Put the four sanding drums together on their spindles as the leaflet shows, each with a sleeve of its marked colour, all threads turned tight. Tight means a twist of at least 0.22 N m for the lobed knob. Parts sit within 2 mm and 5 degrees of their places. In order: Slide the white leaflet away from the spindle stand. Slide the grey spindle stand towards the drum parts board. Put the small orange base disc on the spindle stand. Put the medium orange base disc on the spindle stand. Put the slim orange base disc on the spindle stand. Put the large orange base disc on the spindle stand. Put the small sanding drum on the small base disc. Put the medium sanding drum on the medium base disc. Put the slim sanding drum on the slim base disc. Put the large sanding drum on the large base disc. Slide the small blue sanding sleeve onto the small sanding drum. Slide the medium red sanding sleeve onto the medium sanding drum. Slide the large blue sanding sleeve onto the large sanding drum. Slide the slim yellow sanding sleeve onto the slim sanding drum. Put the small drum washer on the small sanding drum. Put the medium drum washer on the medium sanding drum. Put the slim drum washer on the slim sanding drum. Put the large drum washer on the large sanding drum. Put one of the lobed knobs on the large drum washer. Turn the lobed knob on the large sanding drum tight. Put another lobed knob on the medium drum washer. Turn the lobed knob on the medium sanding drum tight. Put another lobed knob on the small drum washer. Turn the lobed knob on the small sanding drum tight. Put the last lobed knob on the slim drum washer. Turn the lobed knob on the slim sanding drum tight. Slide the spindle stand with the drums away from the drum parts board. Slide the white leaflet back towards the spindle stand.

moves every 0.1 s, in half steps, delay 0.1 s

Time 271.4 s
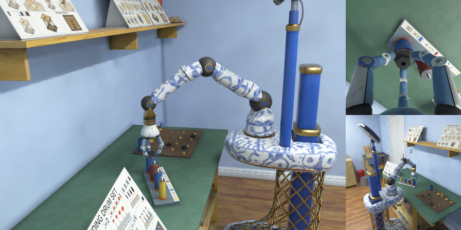C516 R471664643501600501549500413041t500472647i525514647m476514646e540561657

R502498500500406500500t500506500i496497500m506496501
R500498500500432500500t500506499i496497500m504498500
R500498500500464500500t500506500i496497500m505497500
R500500500500492500500t500504500i495498500m504498500
R500500500500524500500t500502499i497499499m503498499
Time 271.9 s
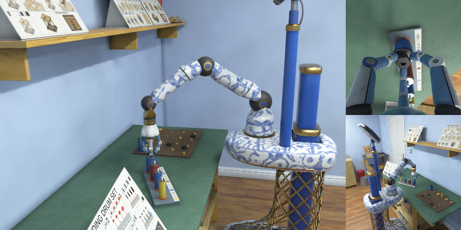C516 R471664643501600501591500459029t500479647i520511647m480511647e539561662

R500500500500550500500t500509495i489494494m512493493
R502500500500582500500t500514493i484491491m517489490
R502500500498606500500t500510495i488494494m512492493
R500498500500616500500t500513494i484492492m516489491e506500466
R500498500500618500500t500516492i481490489m520488488
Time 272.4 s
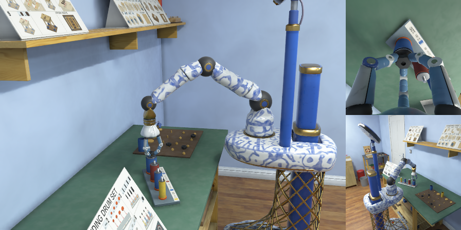C516 R471665643501600500546500411024t500480646i517510645m483511646e540560659

R500498500500618500500t500519490i478487486m523485485
R502498500500618500500
R500498500500618500500
R500498500500618500500i477488486
R500498500500618500500e506506466
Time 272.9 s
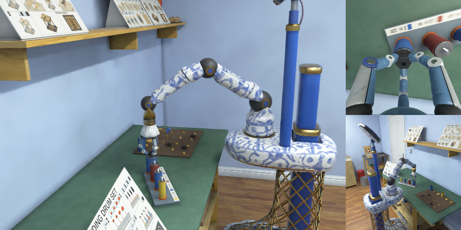C516 R471665643501600501452501412023t500481645i517509645m483510646e541561651

R500498500500618500500
R500498500500618500500
R500498500500618500500
R500498500500618500500
R500498502500618500500
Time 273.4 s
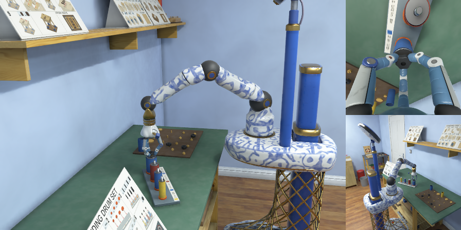C516 R471665643501600500401501513023t500481646i517509645m483510646e542563643

R500498502500618500500e508512467
R500498502500618500500
R500498500500618502500
R502498500502618500500
R502498500500618500500
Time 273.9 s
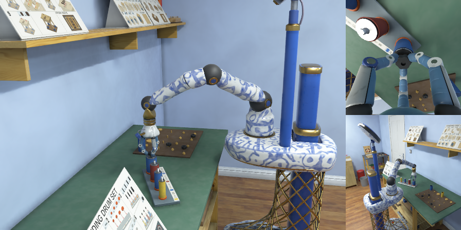C516 R471665643501600500466500594023t500481645i517509645m483510646e544566635

R500498502500616500500
R500498502500616500500e505522470
R500498502500614500500
R502498500502594500500
R502498500502568500500m522484485
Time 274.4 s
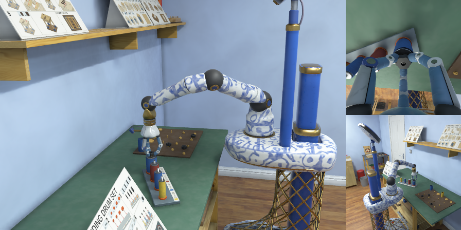C516 R471665643500600500558500581023t500481645i517509645m483510646e545571628

R502498500500538500500
Rt500516492i481489489m520486487
Rt500514494i484491491m517488490
Rt500516493i482489490m519487488
Rt500510496i488493494m512491493
Rt500504498i496498498m504497498
R500498500t500500499i500501500m500501500
Rt500499500i501501500m499501500
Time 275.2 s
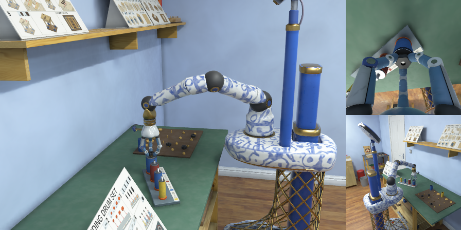C516 R471665643500600500581499559025t500479646i518510646m482510646e545573626

R500500500500498500500t500499500i501501500m499501500
Rt500498500i501501500m498501500
R500498502500496500500t500495500i504502500m495502500
R500498502500476500500t500495500i505503500m495502500
R500500500500452500500m496502500
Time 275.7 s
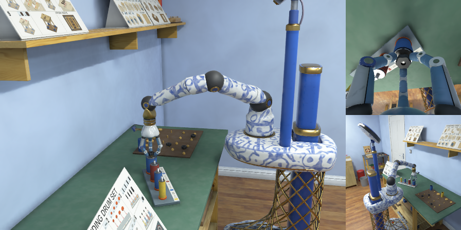C516 R471664643500600500579499562034t500475646i521512646m478512646e545572627

R500500500500420500500t500498500
R500498500500396500500i501501501
R500498500500384500500e498484519
R502498500500382500500
R502500500500382500500
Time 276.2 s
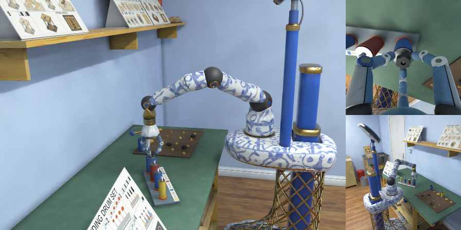C516 R471664643501600500505500600041t500472646i525514647m475514646e544569631

R500500502500382500500
R500500502500382500500
R500498500500382500500
R500498500500382500500e494490526
R500498500500382500500
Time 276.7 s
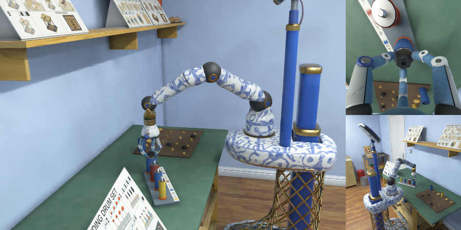C516 R471665643501600500420500560041t500472646i525514647m475514646e543564638

R500500500500382498500
R500500500500384498500
R500500500500384500500
R500498500500382500500e495494524
R500498500500382500500
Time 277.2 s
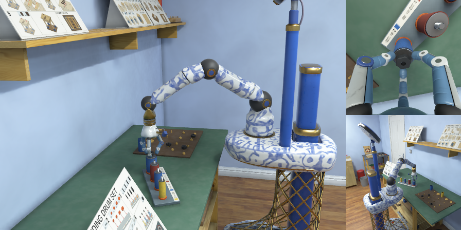C516 R471665643501600500415501447041t500472646i525514647m475514646e542562646

R500500500500382500500
R500500502500382500500
R500500502500382500500
R500500500500382500500
R500498500500382500500e495500524
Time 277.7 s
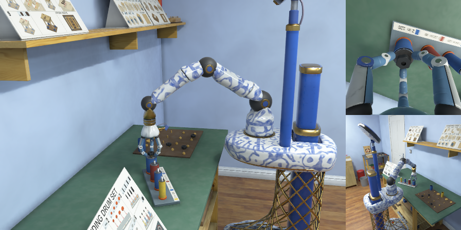C516 R471665643501600501508500400041t500472646i525514647m475514646e540561654

R500498500500384500500
R502500500500386500500t500502501i497498500m502499501
R500500500500406500500t500507501i495497500m507497501
R500500500500432500500t500504500m504498500
R500500500500464500500t500506500i495497500m506497500
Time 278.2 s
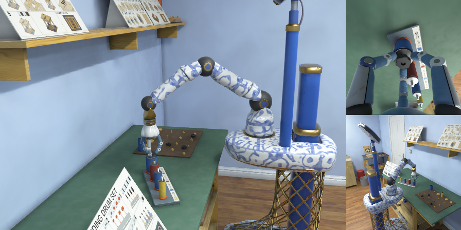C516 R471665643501600501584499445036t500475647i522513647m477513647e539561661

R500500500500494500500t500502499i498499499m502499499
R500498502500524500500t500507497i492495496m509495496
R500498500500550500500t500513494i484491491m517490491
R500498500500582500500t500514494m517489491
R502498500500606500500t500515493i482490490m519488489
